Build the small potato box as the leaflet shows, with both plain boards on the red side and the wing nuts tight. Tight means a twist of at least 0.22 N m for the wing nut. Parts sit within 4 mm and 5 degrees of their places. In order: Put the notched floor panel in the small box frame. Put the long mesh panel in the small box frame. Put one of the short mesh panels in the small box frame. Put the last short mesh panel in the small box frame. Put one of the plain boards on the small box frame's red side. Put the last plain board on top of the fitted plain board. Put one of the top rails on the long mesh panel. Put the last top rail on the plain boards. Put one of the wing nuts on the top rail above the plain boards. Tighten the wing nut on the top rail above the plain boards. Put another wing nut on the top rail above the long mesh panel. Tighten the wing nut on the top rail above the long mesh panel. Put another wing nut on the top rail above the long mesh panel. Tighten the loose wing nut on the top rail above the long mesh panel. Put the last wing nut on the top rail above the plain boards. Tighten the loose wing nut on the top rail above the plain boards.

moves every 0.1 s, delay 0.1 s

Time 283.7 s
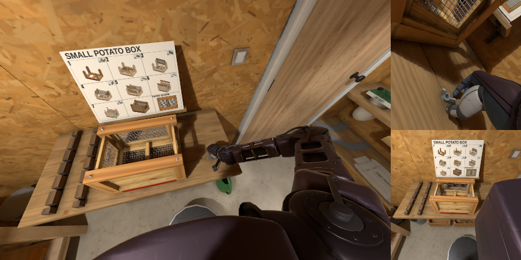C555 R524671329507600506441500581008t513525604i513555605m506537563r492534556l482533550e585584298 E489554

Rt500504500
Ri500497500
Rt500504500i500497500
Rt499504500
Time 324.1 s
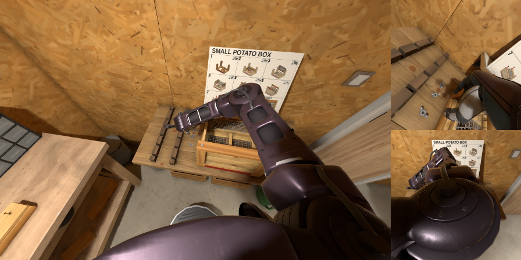C555 R494656356510599494528503596020t513517604i513562605m505537563r492534555l482533550e534570319 E489554

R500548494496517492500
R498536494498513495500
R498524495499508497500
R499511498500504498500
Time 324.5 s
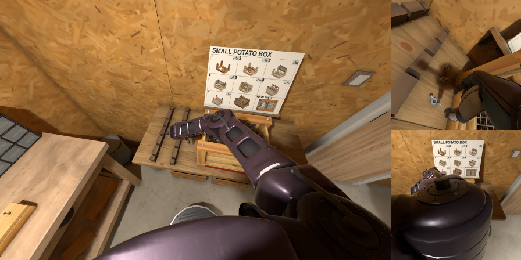C555 R494672354517598486547505588020t513517604i513562605m505537563r492534555l482533550e522585312 E489554

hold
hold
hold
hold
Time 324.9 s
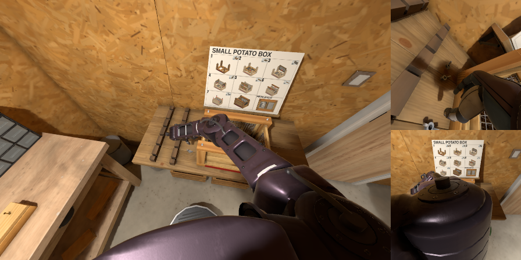C555 R494673354517597486548504588020t513517604i513562605m505537563r492534555l482533550e520586311 E489554

hold
hold
R497500486498494498500
R494500474495489497500
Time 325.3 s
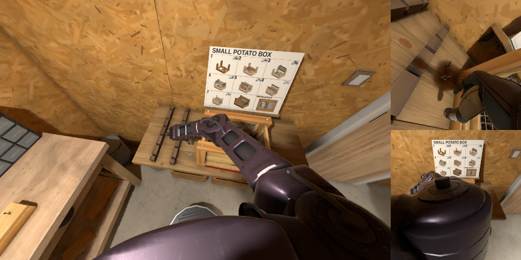C555 R493673350520597485543506590020t513517604i513562605m505537563r492534555l482533550e521586311 E489554

R494500473495490497500
R496500479497493497500e499496502
R497500488498496498500
hold
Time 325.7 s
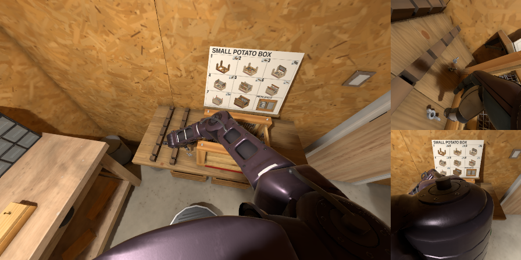C555 R492673343525595483534508594020t513517604i513562605m505537563r492534555l482533550e522584313 E489554

hold
hold
R498500491501496497500
R496500483502493495500
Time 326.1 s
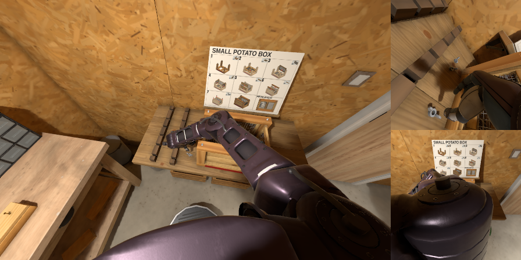C555 R492673341528595484531507595020t513517604i513562605m505537563r492534555l482533550e521584312 E489554

R496500483503494495500
R497500486502496496500
R498500492501498497500
hold
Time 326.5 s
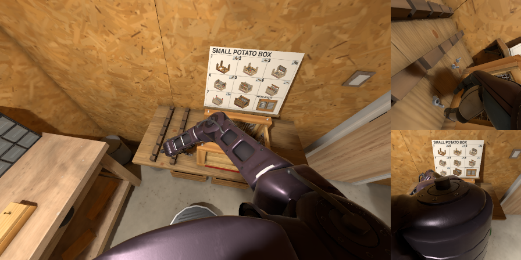C555 R491673337533594488526503596020t513517604i513562605m505537563r492534555l482533550e519585312 E489554

hold
R500500499
hold
hold
R500500499
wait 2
R502507498500499500500
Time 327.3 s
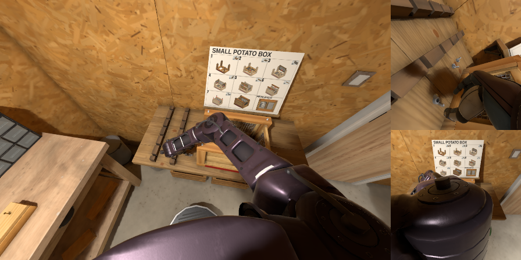C555 R491674337534593488526503596020t513517604i513562605m505537563r492534555l482533550e519585311 E489554

R505515497500497500500
R506518497500497500500
R506517497500498500500
R504515497500498501500
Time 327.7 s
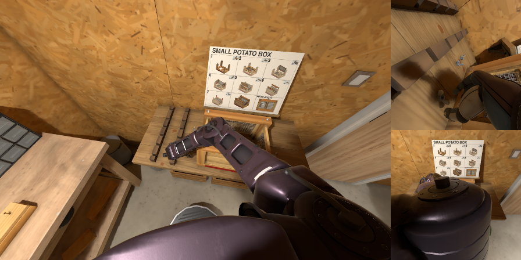C555 R494681336534593489523503597020t513517604i513562605m505537563r492534555l482533550e520590309 E489554

R503511497500498501500
R502506499
hold
hold
